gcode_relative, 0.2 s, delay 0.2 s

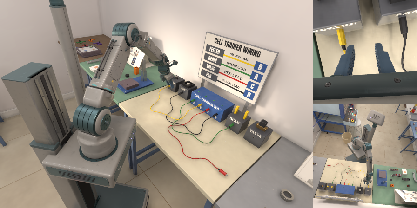R 303 612 932, 31 28 -91, 67 -75 0, 34. Base. Camera 383 -471 1555, -13 80 -59, 98 18 4

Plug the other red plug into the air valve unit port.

G91 G1 X20.2 Y-41.9 Z4.6 A0.1 B0.0 C-6.0 S33.6
